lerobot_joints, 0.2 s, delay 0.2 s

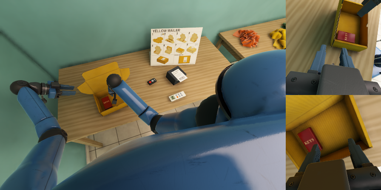R joints -25 13 102 -5 -102 38, 518 -37 127, 24 1 -97, -26 -96 -8, 67. L joints 17 35 69 49 -110 -87, 617 217 199, 3 -73 -68, -100 -7 3, 35. Torso joints 724. Base. Camera 91 -28 831, 43 -20 -88, -42 -91 0
{"right_j1.pos": -24.6, "right_j2.pos": 13.1, "right_j3.pos": 102.0, "right_j4.pos": -5.1, "right_j5.pos": -102.0, "right_j6.pos": 38.3, "right_grip.pos": 72, "left_j1.pos": 17.3, "left_j2.pos": 34.7, "left_j3.pos": 69.3, "left_j4.pos": 49.1, "left_j5.pos": -110.2, "left_j6.pos": -87.4, "left_grip.pos": 37, "t1.pos": 723.9, "forward.pos": 0.0, "left.pos": 0.0, "turn_left.pos": 0.0}

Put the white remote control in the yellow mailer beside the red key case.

{"right_j1.pos": -10.9, "right_j2.pos": 5.6, "right_j3.pos": 110.3, "right_j4.pos": -2.0, "right_j5.pos": -106.5, "right_j6.pos": 46.5, "right_grip.pos": 83, "left_j1.pos": 17.2, "left_j2.pos": 35.8, "left_j3.pos": 66.9, "left_j4.pos": 49.7, "left_j5.pos": -110.2, "left_j6.pos": -89.6, "left_grip.pos": 37, "t1.pos": 723.8, "forward.pos": -0.1, "left.pos": 0.0, "turn_left.pos": 0.0}
